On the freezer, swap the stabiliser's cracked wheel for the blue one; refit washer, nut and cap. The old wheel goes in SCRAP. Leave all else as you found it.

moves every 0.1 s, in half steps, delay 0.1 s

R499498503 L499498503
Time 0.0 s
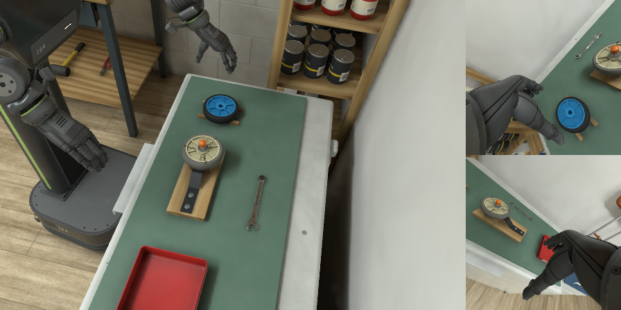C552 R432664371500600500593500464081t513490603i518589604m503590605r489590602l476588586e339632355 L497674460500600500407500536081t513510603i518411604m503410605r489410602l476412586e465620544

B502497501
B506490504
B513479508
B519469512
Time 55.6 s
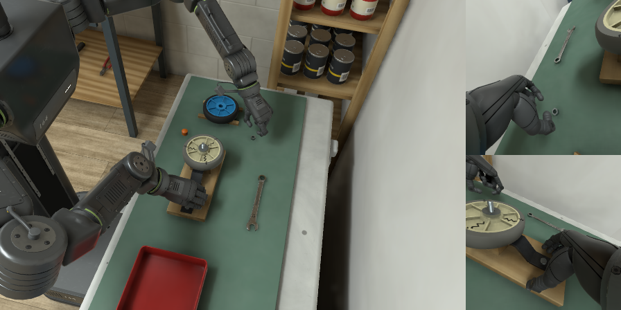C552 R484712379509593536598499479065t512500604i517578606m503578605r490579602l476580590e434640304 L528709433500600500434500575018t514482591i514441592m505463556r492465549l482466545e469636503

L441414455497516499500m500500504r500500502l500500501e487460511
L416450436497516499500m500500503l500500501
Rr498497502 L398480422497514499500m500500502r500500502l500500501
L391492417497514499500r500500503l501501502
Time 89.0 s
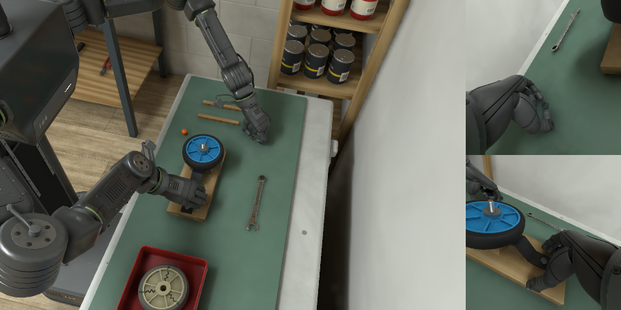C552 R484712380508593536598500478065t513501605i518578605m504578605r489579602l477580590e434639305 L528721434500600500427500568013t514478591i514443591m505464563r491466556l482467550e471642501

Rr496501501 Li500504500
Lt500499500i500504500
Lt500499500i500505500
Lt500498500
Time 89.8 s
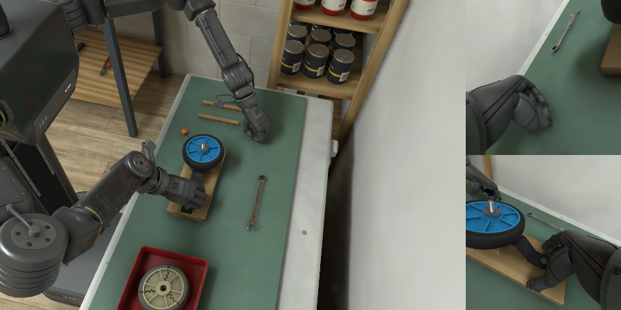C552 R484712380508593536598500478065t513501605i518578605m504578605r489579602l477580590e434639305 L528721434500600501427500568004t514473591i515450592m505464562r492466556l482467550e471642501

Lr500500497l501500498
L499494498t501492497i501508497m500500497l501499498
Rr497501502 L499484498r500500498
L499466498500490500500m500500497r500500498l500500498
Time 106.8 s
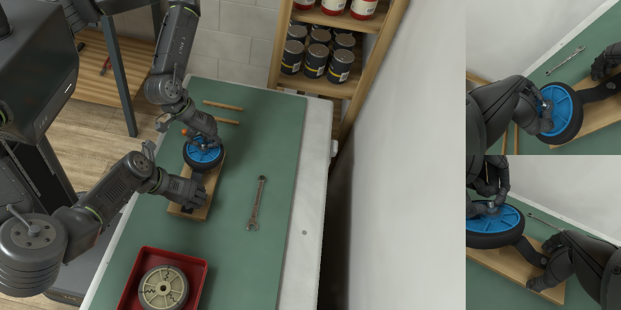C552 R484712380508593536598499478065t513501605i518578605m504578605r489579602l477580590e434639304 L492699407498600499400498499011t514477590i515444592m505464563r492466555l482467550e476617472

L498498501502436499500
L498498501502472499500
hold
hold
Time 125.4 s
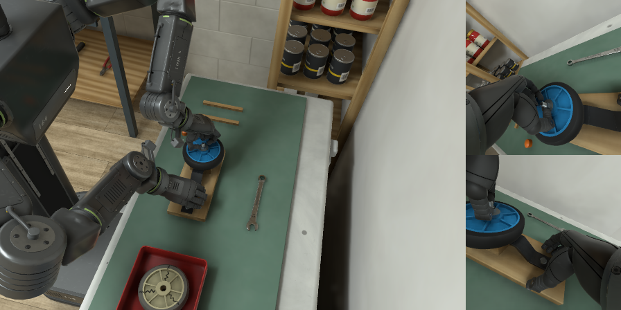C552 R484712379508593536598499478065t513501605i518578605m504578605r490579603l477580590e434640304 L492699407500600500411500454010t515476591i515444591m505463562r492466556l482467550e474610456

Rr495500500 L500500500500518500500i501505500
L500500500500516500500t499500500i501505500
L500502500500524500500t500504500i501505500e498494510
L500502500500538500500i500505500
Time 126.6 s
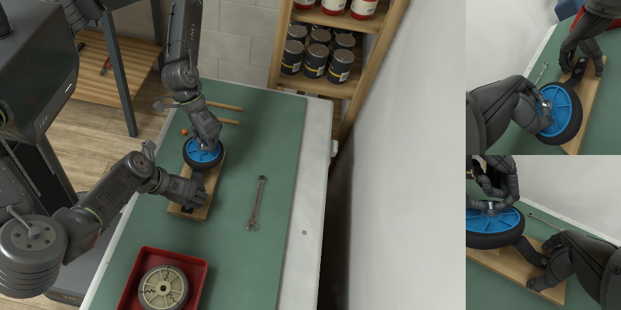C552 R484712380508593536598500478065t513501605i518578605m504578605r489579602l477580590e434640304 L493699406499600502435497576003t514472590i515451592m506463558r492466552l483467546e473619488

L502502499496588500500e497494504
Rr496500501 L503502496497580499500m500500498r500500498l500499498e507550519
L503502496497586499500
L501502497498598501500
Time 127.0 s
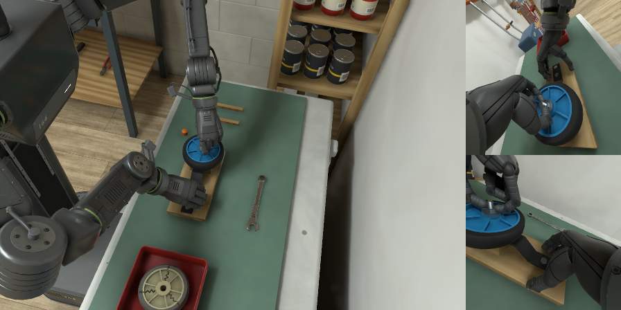C552 R483712380508593536598500479065t513501605i518578605m504578605r489579602l477580590e434640304 L493699406501600502483498599003t515472590i515451592m505463555r492466549l482466544e472619491

L499500498499614503500m500499498r499499499l500499499
L497500499497626504500e526580452
L496500497498636505500
Re500506500 L495500498498640505500e528528398
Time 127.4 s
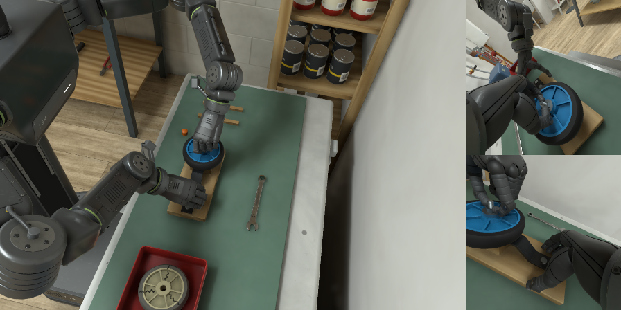C552 R483712380508593536598500479065t513501605i518578605m504578605r490579602l477580590e434640304 L493699406502600502539498592003t515472590i515451592m505462553r492466548l482465543e475636490

Rr496499501 L495500498498612505500r500499499e523506405
L497500499499568503500
Rr496499501
L498500501
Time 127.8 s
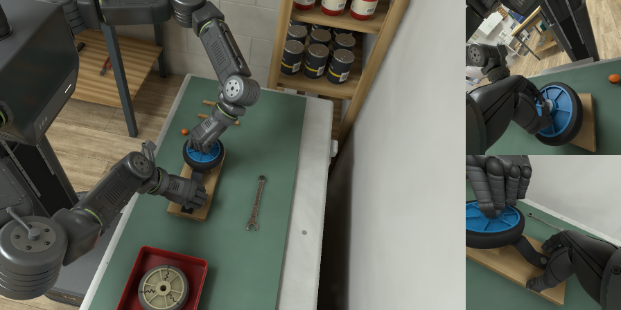C552 R484712380508593536598500479065t513501605i518578605m504578605r490579602l477580590e434640304 L492699405501600500588499547003t515472590i515451592m505462553r492465547l482465543e479638477

L498500501501502502500
hold
hold
L498500501500496500500t501491496i502511494
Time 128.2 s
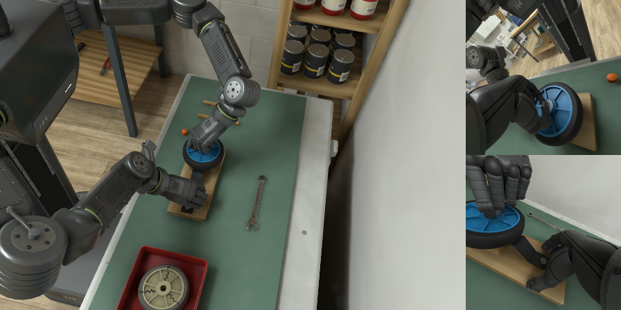C552 R484712380508593536598500479065t513501605i518578605m504578605r490579602l477580590e434640304 L492699405500600500589500545003t515472590i515451592m505462553r492465547l482465543e479638475

L498500501500490500500t500497499i500504499
L500500500500470500500t500501500i500499500
L500500500500448500500t500502500i500498500e492492539
L503500501500424500500i500497500
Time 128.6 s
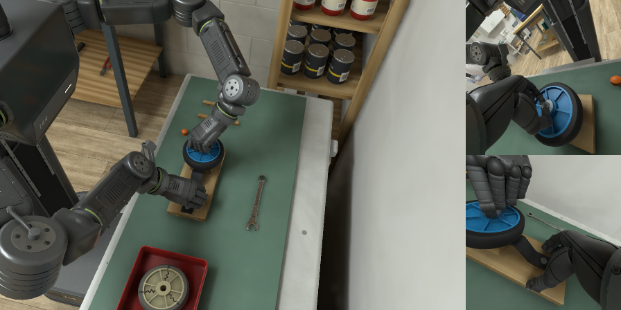C552 R484712380508593536598500479065t513501605i518578605m504578605r490579602l477580590e434640304 L492699405500600500584500554004t515473590i515450592m505462553r492465547l482465543e479638477

L503500501500408500500t500503500i499497500e481476567
L501500502500398500500t500504500i499495500m500501502r500500501l500500501
L501500502498394501500t500503500m500501505r500501503l500501503e476448556
L501498502498392501500
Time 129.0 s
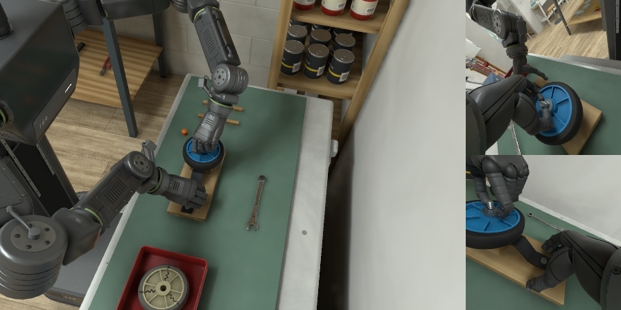C552 R484712380508593536598500478065t513501605i518578605m504578605r490579602l477580590e434640304 L493700406501600501545498590010t515477590i515446592m505463554r492465548l482465543e476635487

L500498500498398501500m500500505r500501505l500501504
L500496500498426501500m500500505e484416490
Lr500500504l500500502
L497498499498486501500r500500502l500500501
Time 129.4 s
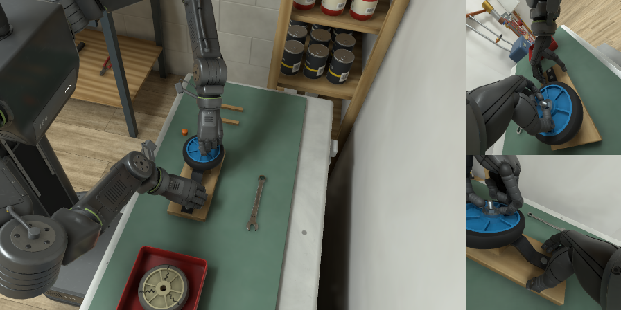C552 R484712380508593536598500478065t513501605i518578605m504578605r489579602l477580590e434640304 L493699406500600501493499600011t515477590i514444592m505463561r492466553l482467548e473621491

Lm500500501r500500502l500500501
hold
Ll501500501
Lt500495500i501506499l501501501
L499500498500498500500
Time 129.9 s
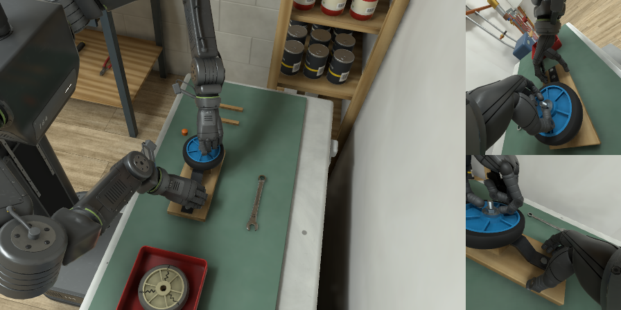C552 R484712380508593536598500478065t513501605i518578605m504578605r489579602l477580590e434640304 L493699406500600500490500599011t515477590i514444592m505463562r492466555l482467549e472618490

Li501505500e502510504
L499500498500502500500i500505500
Rr496498502 L500500500500516500500t500503500
L499500498499534498500t500501500i500502499
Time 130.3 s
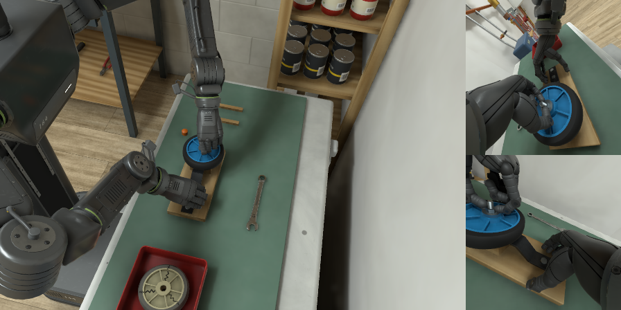C552 R484712380508593536598500478065t513501605i518578605m504578605r489579602l477580590e434640304 L493699406500600500489500599004t515473590i515450592m505463562r492466556l482467550e472619490

L499502498500560500500t501494497i502507495m500500498r500500498l500500499
L499502498500590500500t501488494i502512492m500500497l500500498
Rr496499501 L497500499498592501500t501487493i502513492r500500497l501500498e519572475
L497500499498564501500t500486493i501515491m500500497l501500498
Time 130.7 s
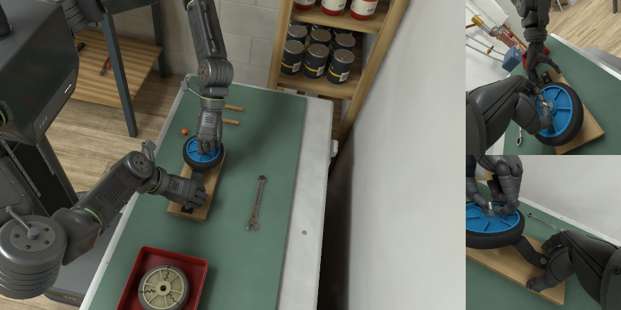C552 R484712380509593536598499478065t513501605i518578605m504578605r490578603l477580590e434640304 L493699406501600501519499598004t516473590i517451592m505463560r492466554l482467549e474630492

Rr496499500 Lr500500498l501500498
Lt501486493m500500497r500500498l500500498
L502500499500502500500i502516490r500500498l500500498
hold
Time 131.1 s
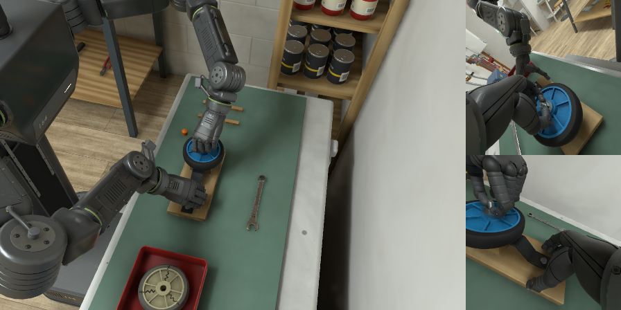C552 R484712380508593536598499478065t513501605i518578605m504578605r489579602l477580590e434640304 L492699406500600500546500589004t515473590i516450592m505463557r492466552l483467546e476635489

Lm500500498r500500498l500499498
Lt501489495i502512493
Lt500496499i500504498m500500499r500499500l500500501
L502502499t500501500i500499500m500500501r500500501
Rr496498501 Lt500502500
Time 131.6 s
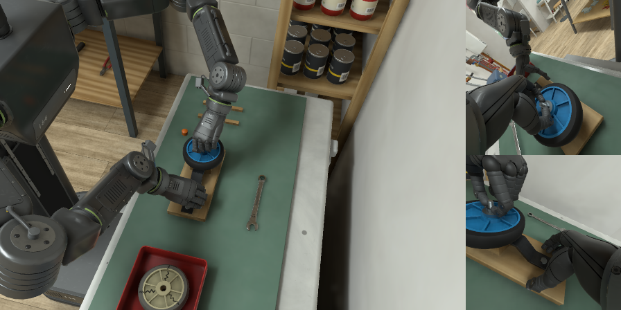C552 R484712380508593536598500479065t513501605i518578605m504578605r489579602l477580590e434640304 L492699406500600500546500589004t515473590i515451592m505463554r492466550l482467545e476635489

L502498499t500503500i501498500
L498478501t499503500i500497500
L494458510500498500500t499506500i499493500m500500502r500500501
L477456540500496500500t499507500i499490499m500500504r500500503l500500501
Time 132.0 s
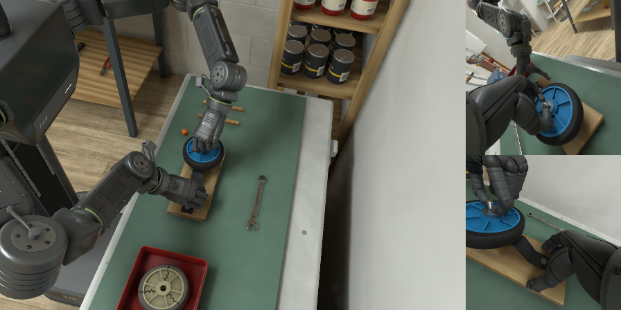C552 R484712380508593536598500479065t513501605i518578605m504578605r489578602l477580590e434640304 L493697406500600500546500589009t515476590i516447592m505463556r492466551l482467546e476635489

L460470573500494500500t500505500i499493499m500500505l500501502e462476578
L446488599500494500500t500502500m500500504r500499503
L439502609500494500500m500500503r500500502
L439518609501494502500l501500501
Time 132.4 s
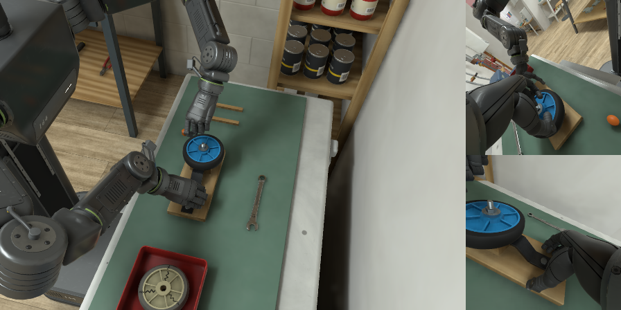C552 R484712380508593536598500479065t513501605i518578605m504578605r489579602l477580590e434640304 L486693418501600499543500590018t514482590i514439591m505463561r492466554l482468547e470631501

L444538600501494502500r500500501l501500501
L460570573501494502500l500500501e453530558
Rr496498502 L474596543503494501500l500500501e482534522
L488600517e503530501
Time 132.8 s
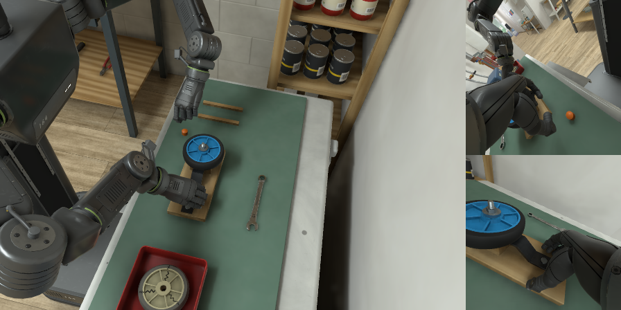C552 R484712380508593536598500478065t513501605i518578605m504578605r489579602l477580590e434640304 L478700433500600499539501592018t514482590i514439591m505463562r492466555l482468548e459635517

Rr497498502 L495586504502496499500
Rr497498501 L498556501l500499501
hold
L499508498500500500500
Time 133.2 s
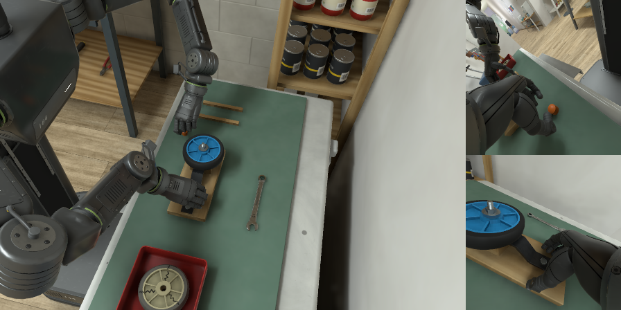C552 R484712380508593536598499478065t513501605i518578605m504578605r489578603l477580590e434640304 L477714435500600500538500593018t514482590i514439591m505463562r492466555l482468549e460640516

hold
hold
hold
L500512500
Rr497499500 L500522500
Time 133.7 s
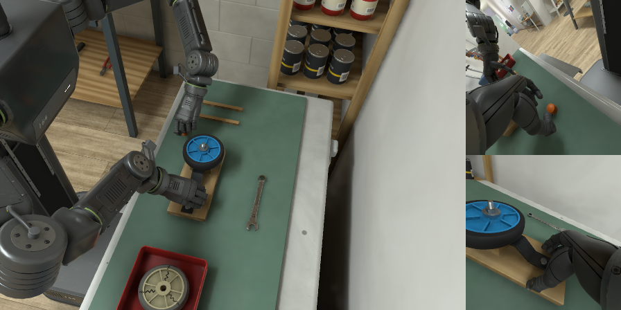C552 R484712380508593536598499478065t513501605i518578605m504578605r489578602l477580590e434640304 L477714435500600500538500593018t514482590i514439591m505463562r492466555l482467550e460640516

L500528500
L499526498
hold
L499508498
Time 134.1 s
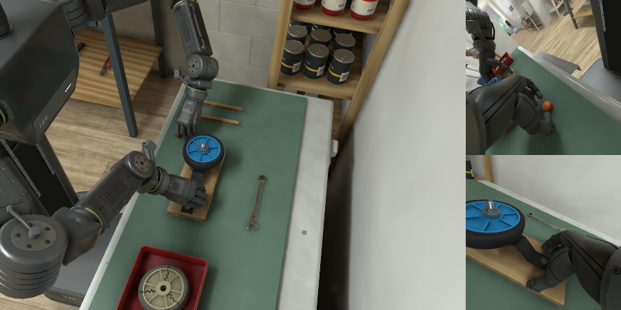C552 R484712380508593536598500478065t513501605i518578605m504578605r489579602l477580590e434640304 L477718435500600500538500593018t514482590i514439591m505463562r492466555l482467550e460642515

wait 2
Rr497498502
hold
Lt500495500i500505500
hold
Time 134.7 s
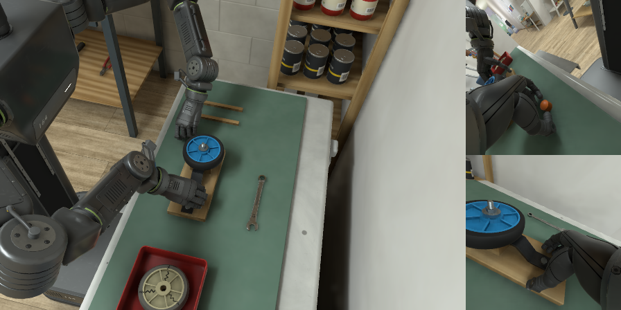C552 R484712380508593536598500478065t513501605i518578605m504578605r489579602l477580590e434640304 L477719435500600500538500593018t514482590i514439591m505463562r492466555l482467550e461642515

Li500505500
Li500505500
Lt500499500i500505500
Lt500498500i500505500
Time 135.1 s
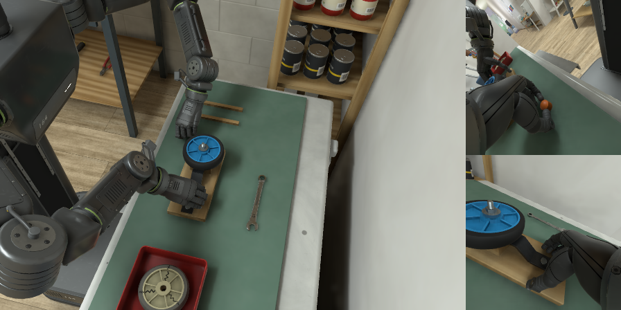C552 R484712380508593536598499478065t513501605i518578605m504578605r489579602l477580590e434640304 L477719435500600500538500593010t514477590i515446591m505464562r492466555l482467550e461642515

Lt500497500i500505500
Lt500501500i500501500
Lt501496498i501504497m500500499r500500499l500500499
Lt501490496i502509495m500500497r500500497l500500498
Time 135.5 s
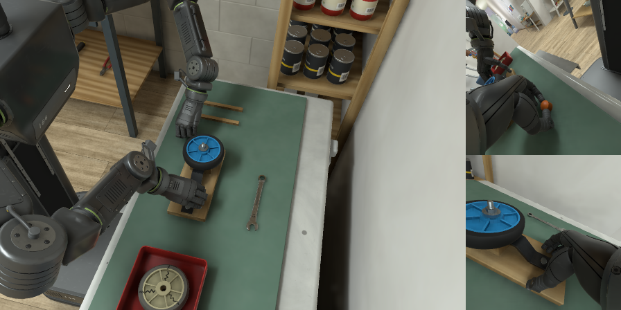C552 R484712380508593536598499478065t513501605i518578605m504578605r489579602l477580590e434640304 L477719435500600500538500593008t514477591i515449592m505464562r492466555l482467550e461642515

Lt501487494i502512493
Lm500500497l501500498
L497494499t502487495i503513493m500500497r500500498l501499498
L497484499r500500498
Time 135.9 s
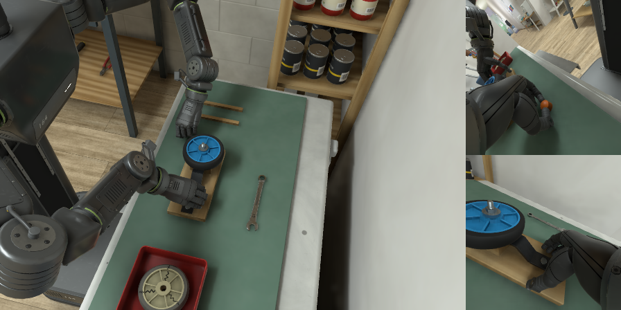C552 R484712380508593536598499478065t513501605i518578605m504578605r489579602l477580590e434640304 L477719435500600500538500593005t514474590i515449591m505463558r492466552l482467547e461642515

L499468498m500500497r500500498l500500498
Rr497499501 L499452498r499500498l500500498
L499430498e489470510
L499406498m500500498r500500498l500500498e484460517
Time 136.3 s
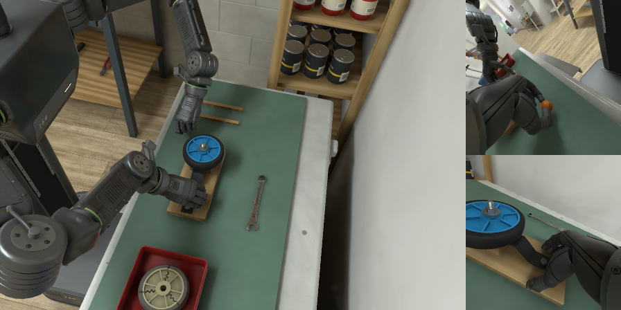C552 R484712380508593536598499478065t513501605i518578605m504578605r489579602l477580590e434640304 L477714435500600500538500593005t515474590i515450592m505463555r492466550l482466545e460641516

L506394486e495456503
Rr497499500 L517396465e512460483
L530420439t501487494m500499499r500499499l500499499e537464453
L545448414e557472426
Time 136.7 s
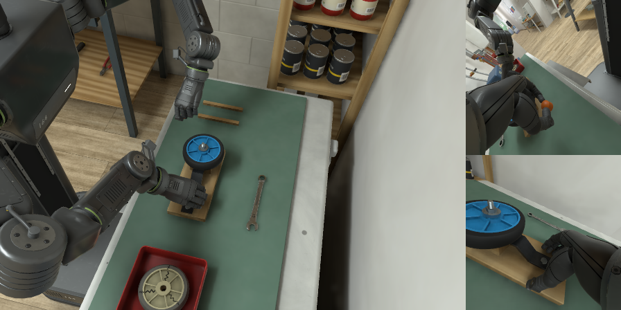C552 R484712380508593536598500478065t513501605i518578605m504578605r489579602l477580590e434640304 L479697432501600500538500593005t515474590i515450592m505463554r492466548l482466543e458634517

Rr498498501 L553472397e567484408
L555484389498498501500e566492397
L551490398r499499499l500499500e555496402
L542494416
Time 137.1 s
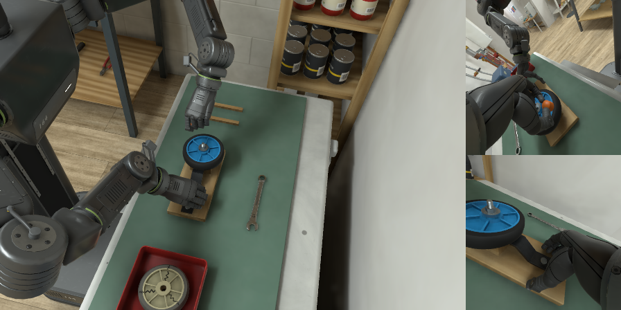C552 R484712380508593536598500478065t513501605i518578605m504578605r490579601l477580590e434640304 L488691415499600500537500593006t515474591i515450592m505462553r492465548l482465543e469630503

Rr497498502 L529496440
hold
Rr496498502 L505500487
hold
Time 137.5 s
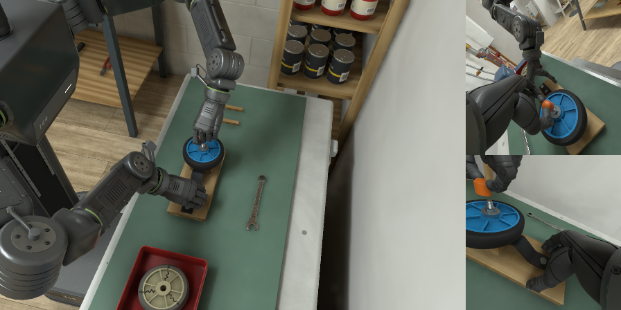C552 R484712379508593536598500478065t513501605i518578605m504578605r490578602l477580590e434640304 L492691406499600500537500593006t515474591i515450592m505462553r491465547l482465543e474630492

hold
L504508498
L507514497502500499500
L507518497
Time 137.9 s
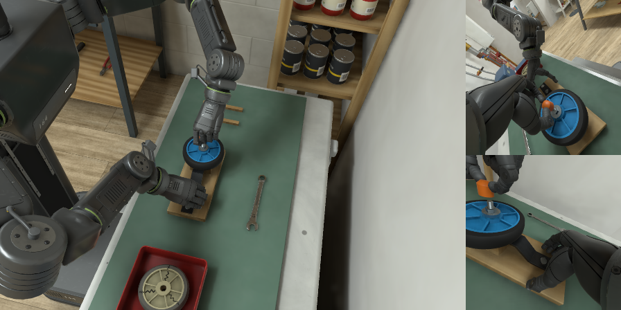C552 R484712380508593536598499478065t513501605i518578605m504578605r490579602l477580590e434640304 L493691405500600500537501593006t515474591i515450592m505462553r491465547l482465543e474630492

L503516496
L502516499
L500516500
hold
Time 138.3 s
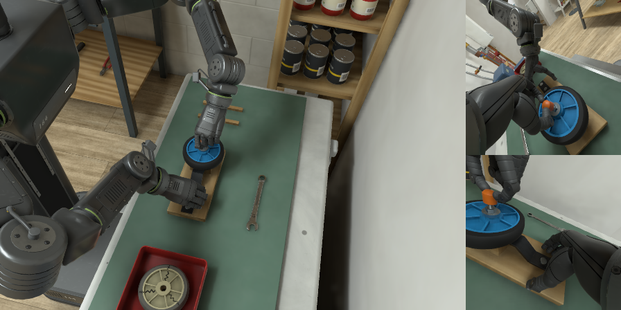C552 R484712380508593536598499478065t513501605i518578605m504578605r490579602l477580590e434640304 L493694405500600500537500593006t515474591i515450592m505462553r491465547l482465543e475632490

hold
hold
Rr496498500
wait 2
Rr496498501 Lt500493497i501507496
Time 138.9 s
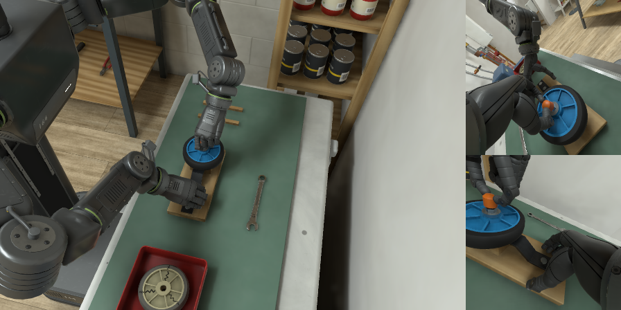C552 R484712380508593536598500478065t513501605i518578605m504578605r490579601l477580590e434640304 L493695405500600500537500593006t515474591i515450592m505462553r491465547l482465543e475632490

Lt499500500i500501500
Lt500501500i500499500
L500498500t500502500i500498500
Rr496498502 L499488498t500503500i500497500
L497476499t500503500i500497500
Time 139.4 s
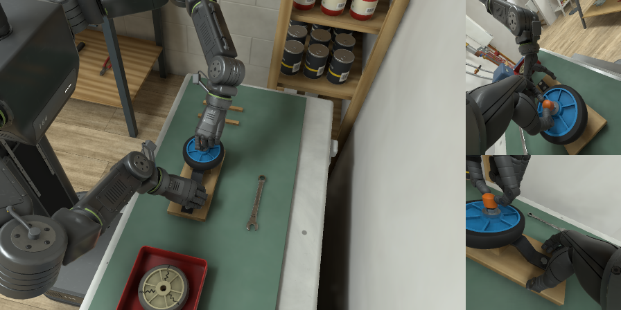C552 R484712380508593536598500479065t513501605i518578605m504578605r489579602l477580590e434640304 L494695405500600500537500593007t515475591i515449592m505462553r491465547l482465543e475632490

L497478499t499503500i499494500m500501503r500500502l500502502
Lm500501506r500501503l500501502
Lm500501506r500501506l501502505
Lm500500505l500500503
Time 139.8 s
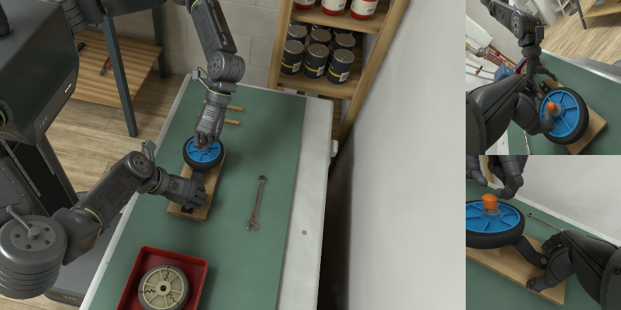C552 R484712380508593536598499478065t513501605i518578605m504578605r489579602l477580590e434640304 L493692405500600500537500593013t514479591i514443592m505463556r491465549l481466544e475631491

Lm500500504l500500502
Lr500500502l500500501
Lt501495500i501505500r500501503l501501503
L496498500500502500500
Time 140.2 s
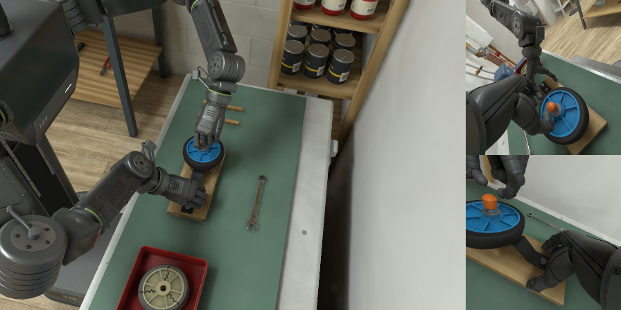C552 R484712380508593536598499478065t513501605i518578605m504578605r489579602l477580590e434640304 L493692405500600500537500593014t514479591i514442592m505464562r491466553l481466548e475631491

Li501505500
Lt500498500i500505500
L497500499i501505500
Rr496498500 Lt500498500i501505500
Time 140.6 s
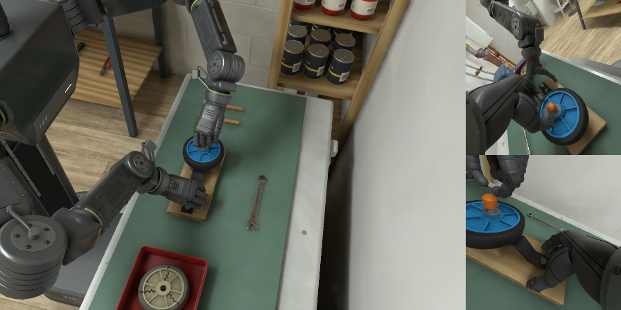C552 R484712380508593536598499478065t513501605i518578605m504578605r489579602l477580590e434640304 L493692405500600500538500593006t515474591i515448592m505464562r491467556l482467550e475631491

Lt500497500i501506500
Lt500497500i500505500
L499502498t500496500i500505499
L497506499t500496500
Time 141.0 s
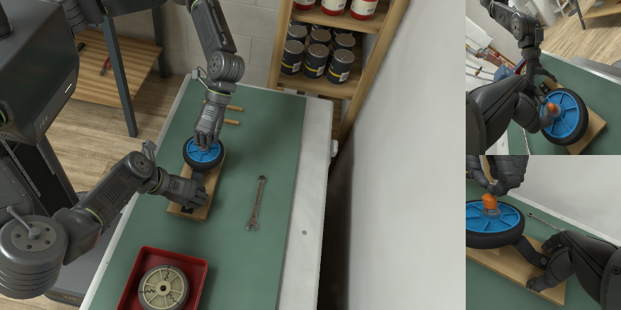C552 R484712380508593536598500478065t513501605i518578605m504578605r489579601l477580590e434640304 L493692405500600500538500593000t515472591i516455592m505464562r491467556l482467550e475631491

Rr497498502 L500512500t500496500
L500516500t500495500
L500516500t500495500
L497518499t500495497i501505497r500500499
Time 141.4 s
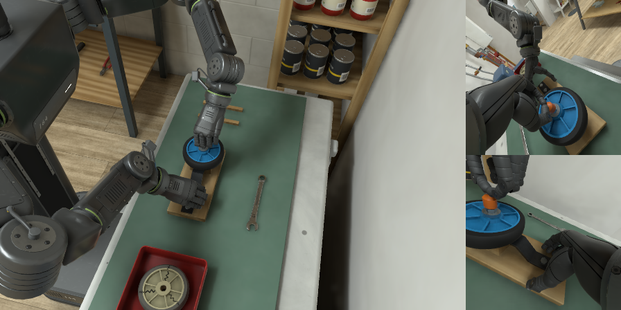C552 R484712380508593536598500479065t513501605i518578605m504578605r489579602l477580590e434640304 L493693405500600500538500593000t515468591i516457592m505464562r491467556l482467550e475632491

L499522498t503484489i504516488m500500498r500500498l500500498e501504497
L500526500500500500500t505476479i506523478m500500497r500500497l501500498
L500526500t506473476i507525475l501500498
Lm500500497r500500497l501500498
